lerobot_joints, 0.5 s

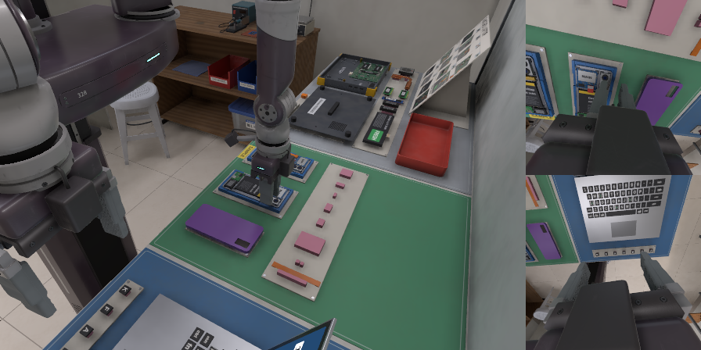R joints 22 17 19 132 0 12 -22, 299 -286 1066, 0 0 -100, 0 -100 0, 94. L joints -14 51 41 86 12 1 -4, 373 110 853, 0 0 -100, -10 -99 0, 23. Torso joints 865. Base. Camera 550 -417 1362, -27 73 -63, 93 37 2
{"right_j1.pos": 22.1, "right_j2.pos": 16.8, "right_j3.pos": 19.4, "right_j4.pos": 132.1, "right_j5.pos": -0.1, "right_j6.pos": 11.8, "right_j7.pos": -22.0, "right_grip.pos": 100, "left_j1.pos": -13.9, "left_j2.pos": 51.3, "left_j3.pos": 41.1, "left_j4.pos": 86.3, "left_j5.pos": 11.7, "left_j6.pos": 1.4, "left_j7.pos": -3.6, "left_grip.pos": 24, "t1.pos": 864.8, "forward.pos": 0.0, "left.pos": 0.0, "turn_left.pos": 0.0}

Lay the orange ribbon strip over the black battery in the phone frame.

{"right_j1.pos": 22.1, "right_j2.pos": 14.6, "right_j3.pos": 23.3, "right_j4.pos": 129.8, "right_j5.pos": 0.1, "right_j6.pos": 12.3, "right_j7.pos": -22.3, "right_grip.pos": 100, "left_j1.pos": -27.6, "left_j2.pos": 70.5, "left_j3.pos": 10.0, "left_j4.pos": 87.5, "left_j5.pos": -0.4, "left_j6.pos": 11.6, "left_j7.pos": 22.2, "left_grip.pos": 24, "t1.pos": 866.2, "forward.pos": 0.1, "left.pos": -0.1, "turn_left.pos": 0.0}
